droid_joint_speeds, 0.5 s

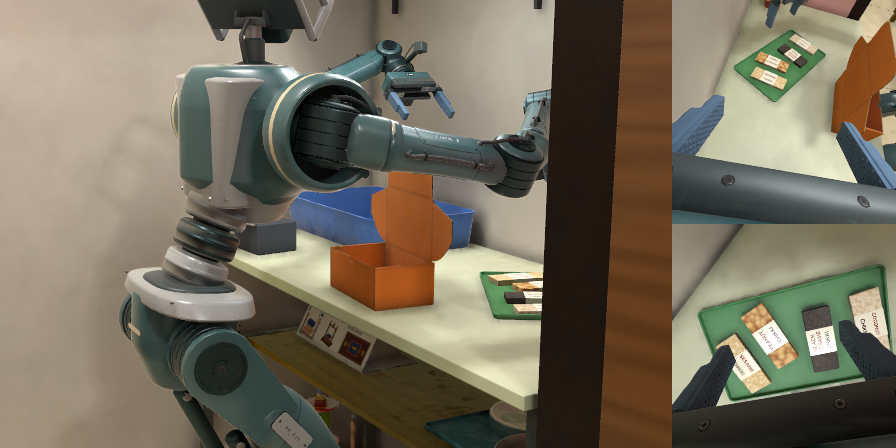R joints 77 15 -62 66 56 -102 74, 608 -127 901, 18 -11 -98, -55 -84 -1, 101. L joints 88 40 -53 40 118 -107 -76, 577 296 1068, 0 -82 -58, -100 0 0, 110. Torso joints 313. Base. Camera -659 -1556 1231, 47 86 -18, 88 -48 0

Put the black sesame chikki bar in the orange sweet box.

[-0.36, 0.25, -0.02, 0.70, -0.07, -0.04, 0.37, 0.45, 0.00, 0.00, 0.00, 0.00, 0.00, 0.00, 0.00, 0.00, 0.000, 0.001, 0.000, 0.000]
